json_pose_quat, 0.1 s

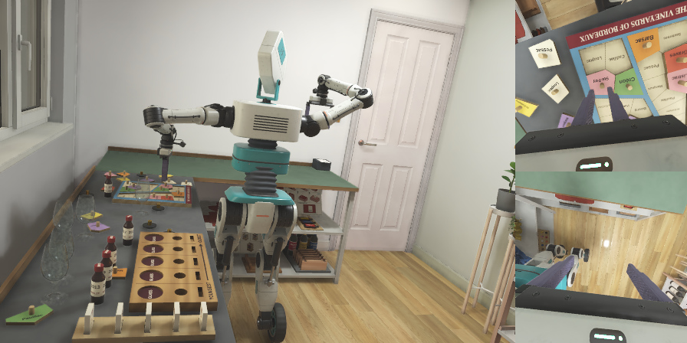R 282 -374 423, 0 0 -100, 0 -100 0, 128. L 221 463 65, 0 0 -100, -99 15 0, 31. Base. Camera -1830 495 614, 94 -25 -22, -22 -97 13
{"right": {"position": [0.282, -0.374, 0.423], "rotation": [0.000, -1.000, 0.000, 0.000], "gripper": 0.128}, "left": {"position": [0.221, 0.463, 0.065], "rotation": [0.000, 0.650, -0.760, 0.001], "gripper": 0.031}, "base": [0.000, 0.000, 0.000]}

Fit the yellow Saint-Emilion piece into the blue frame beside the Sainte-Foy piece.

{"right": {"position": [0.282, -0.373, 0.423]}, "left": {"position": [0.242, 0.499, 0.079], "rotation": [0.000, 0.712, -0.702, 0.002]}}
